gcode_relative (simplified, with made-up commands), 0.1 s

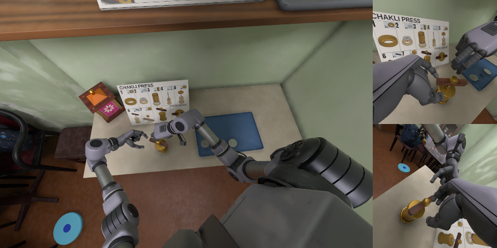R 434 -79 204, 12 1 -99, 58 81 8, 40, tips 14 19 124, 23 75 125, 5 74 125, -11 40 66, -27 37 59. L 493 14 187, -61 -37 -70, -62 77 13, 24, tips 15 -20 125, 23 -74 126, 5 -43 74, -11 -40 66, -27 -38 59. Base. Camera 202 -38 913, 27 -25 -93, -68 -73 0

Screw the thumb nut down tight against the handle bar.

T1 G91 G1 X-6.3 Y-18.3 Z2.5 A0.5 B-3.4 C0.1 S40.2
T2 G91 G1 X-9.0 Y19.1 Z1.6 A0.0 B0.0 C0.0 S24.0
